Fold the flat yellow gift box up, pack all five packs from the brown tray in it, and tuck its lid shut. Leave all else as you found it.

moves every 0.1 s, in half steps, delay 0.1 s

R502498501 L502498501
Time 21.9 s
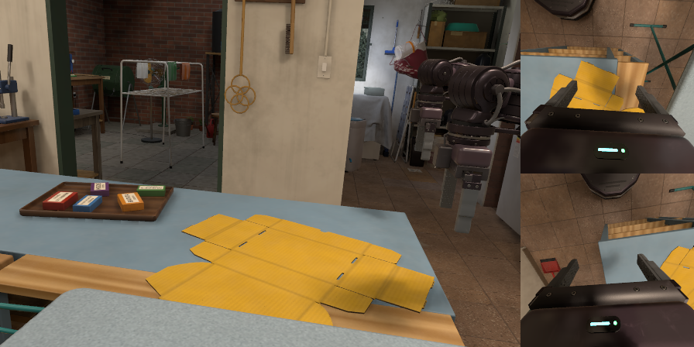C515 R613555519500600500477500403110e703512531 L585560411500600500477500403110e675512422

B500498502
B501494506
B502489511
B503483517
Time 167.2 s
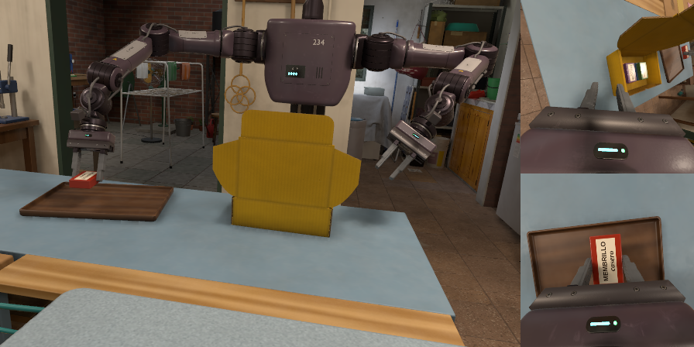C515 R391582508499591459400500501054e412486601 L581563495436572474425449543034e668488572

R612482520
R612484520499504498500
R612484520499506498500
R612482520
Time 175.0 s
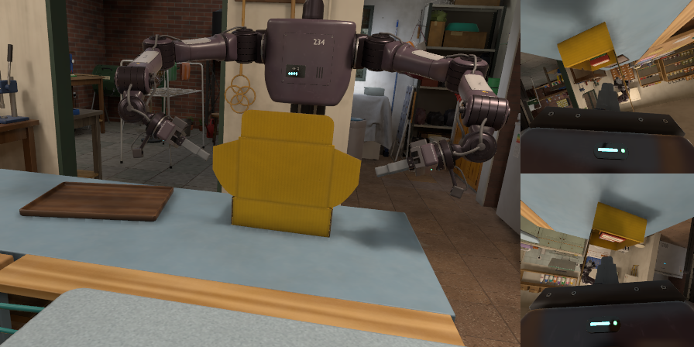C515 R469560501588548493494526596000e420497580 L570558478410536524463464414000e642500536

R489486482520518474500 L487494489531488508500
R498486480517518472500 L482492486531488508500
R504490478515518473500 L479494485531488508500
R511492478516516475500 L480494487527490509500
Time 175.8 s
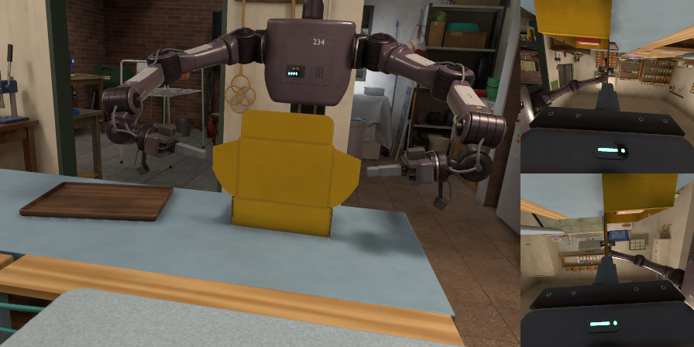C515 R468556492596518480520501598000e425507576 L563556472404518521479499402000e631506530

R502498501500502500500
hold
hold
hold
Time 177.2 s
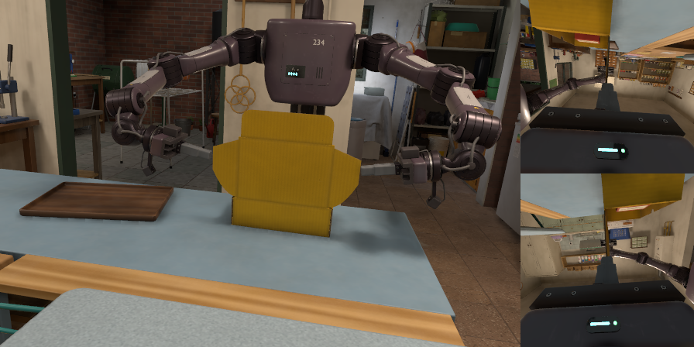C515 R473556490596517480521500598000e426510576 L560556472404518521479500402000e632508531

R509498504 L490498509
R512498505 L486498510
R516498506 L485498513
R521498509 L482498516498502501500
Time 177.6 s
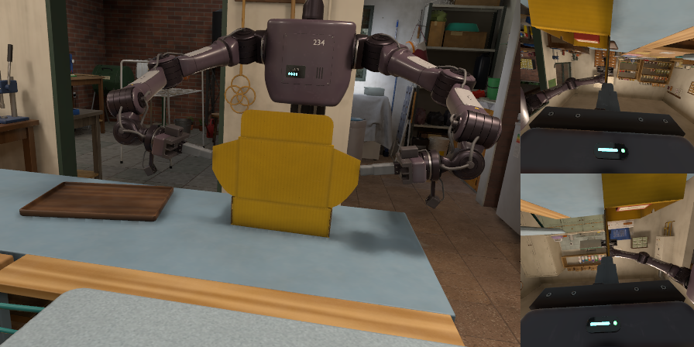C515 R473556490596518479521500598000e426510576 L560556472404518520480500402000e633509532

R525498514 L479500522
R528498517 L478500527
R529498523 L478500531
R525502524 L484502533
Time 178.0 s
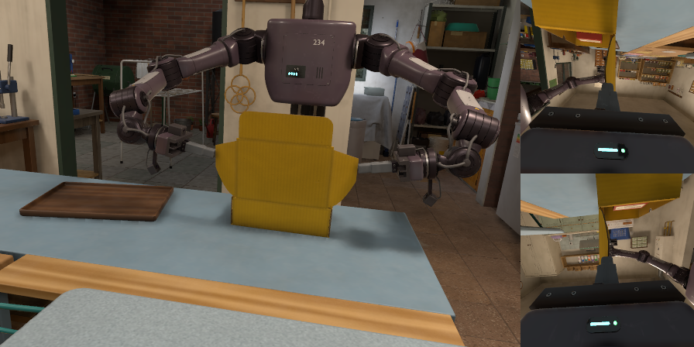C515 R475555493596517479521500598000e425512580 L558555476404517520479499402000e635511534

R520504526 L488504532
R522502527 L488502532
R525500524 L485502529
R528500517 L478500527
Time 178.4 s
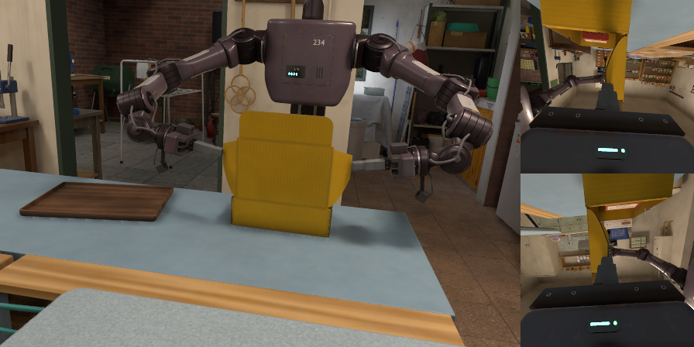C515 R479556498596517480521500598000e423515586 L557556482404517520479500402000e640515540

R530500510 L475500522
R533500505 L472500518
R533500499 L470502513
R532500495 L471500508
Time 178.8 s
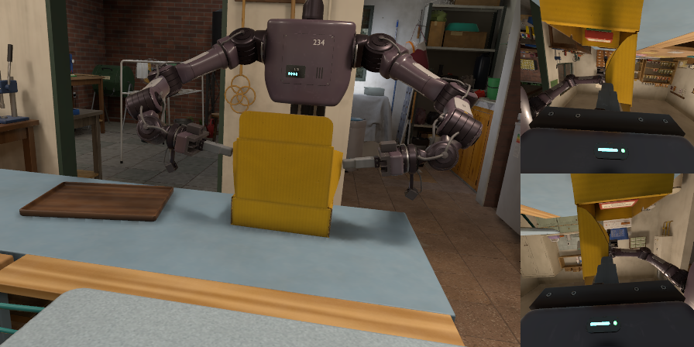C515 R486556500596517480521500598000e423518589 L551556486404518521479499402000e642519543

R524500495 L478500504
R514498498 L485498500500500500540
R510498497 L490498486500500500540
R511498495 L491498469500500500540
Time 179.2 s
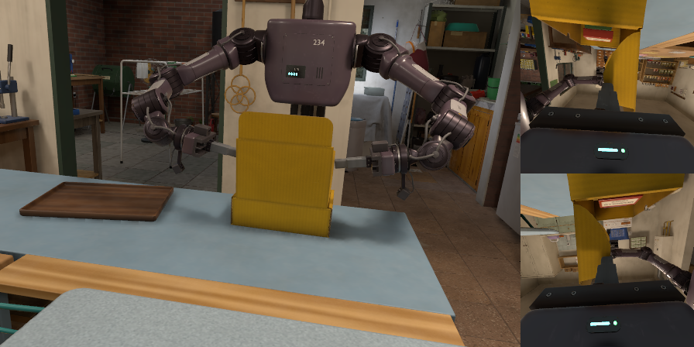C515 R490556498596517480521500598000e424520589 L547556486404518521479500402000e640521543

R511500495 L492498465500498500540
R512500497 L491498469500500500540
L495498483500502500540
R504498501 L497498497499502498540
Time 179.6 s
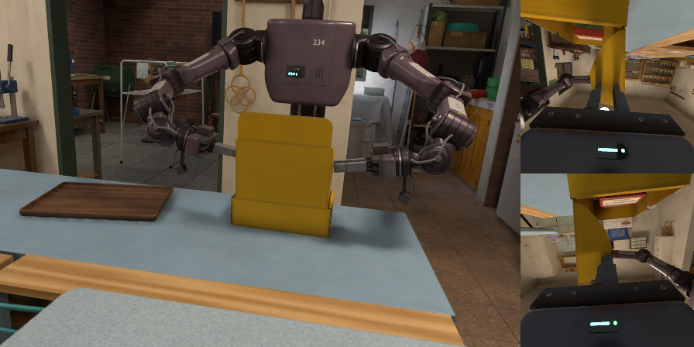C515 R492556497596517480521500598000e425521587 L546556478404517521479500402027e634518536

R506496500 L487498506500504500538
R508496500 L474498510500504500460
L467498507500504500460
L466498505500504500460
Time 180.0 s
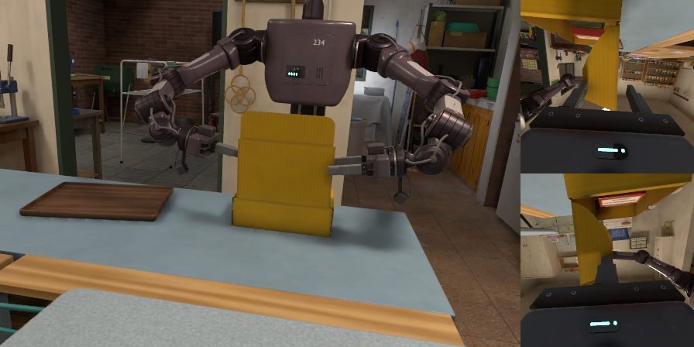C515 R493556496596517480521500598000e425521587 L542556479405518524476500403073e631517534

R502498501 L469498502500502500460
L474498503500500500460
L482498503500500500460
L488498503500500500460
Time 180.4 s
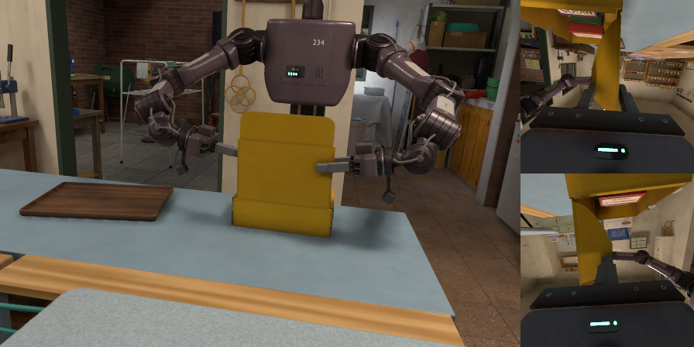C515 R493556496596517480521500598000e425521587 L536556479405518525474500403035e627517532

L493500504500500500490
L495500505500500500493
hold
hold
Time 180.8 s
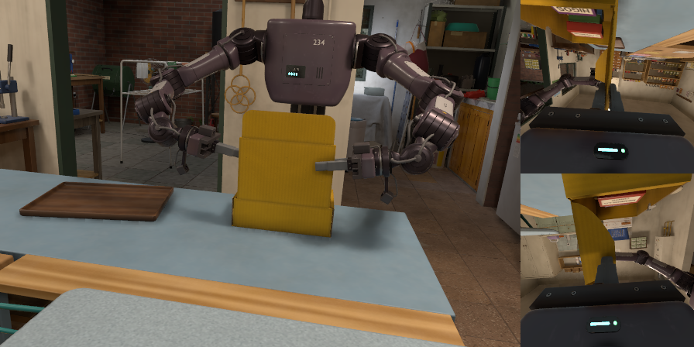C515 R493556496596517480521500598000e425521587 L535556478405518525474500403010e626517532

L501498504498500501483
hold
L501498504
hold
hold
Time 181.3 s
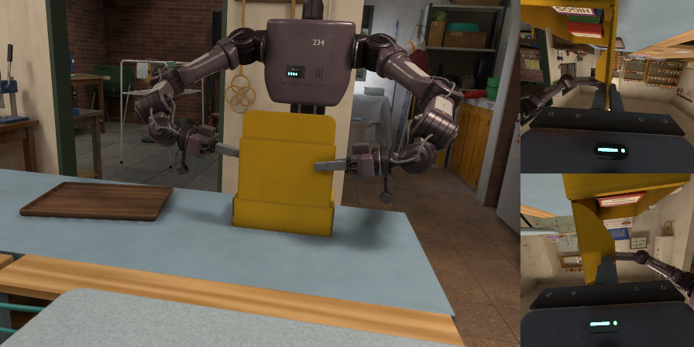C515 R493556496596517480521500598000e425521587 L535556479405518525474500403008e626518532

R507502509488496501500 L503500518484500502500
R508508514474492505500 L504502530470500504500
R510512520467496507500 L504506536464500506500
R508514527464498506500 L504508536464502506500
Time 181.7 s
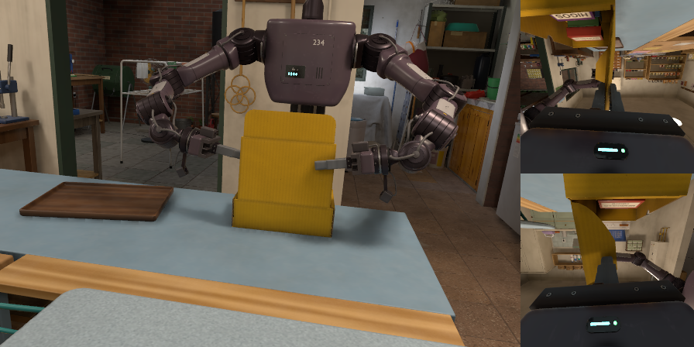C515 R494557498597517481517512598000e425521587 L535556482404519522475486404008e630520536

R506518529464500504500 L504510536464502506500
R505518526464500506500 L503512532464502506500
R505520526466500505500e490498524 L505516532464502506500
R505522524466500505500 L505518532464502506500
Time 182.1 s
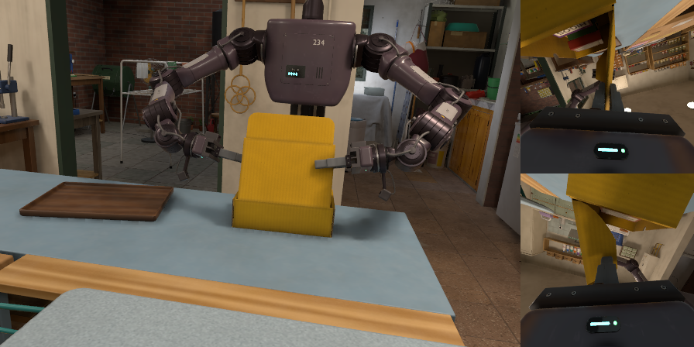C515 R495562504596516477516539591000e423522595 L536558489403520517476460411008e639523543

R504524522464500506500 L504520530464502506500
R506526521464500506500 L506524527464502504500
R505528519466500505500 L505526526464502504500
R505528517466500505500 L505528524464500504500
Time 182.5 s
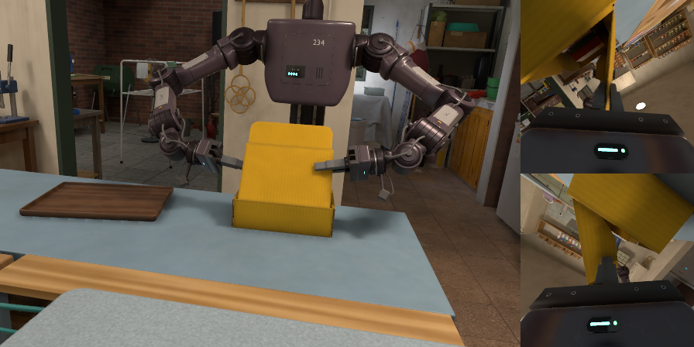C515 R495568508595514473513562577000e421522600 L537562494403519512478437426008e644524550

R504528513466500505500 L506530521466500503500
R503526512468500505500 L505528519468500505500
R493514510479498506500 L506520513480500502500
R480496510490496509500 L504512505
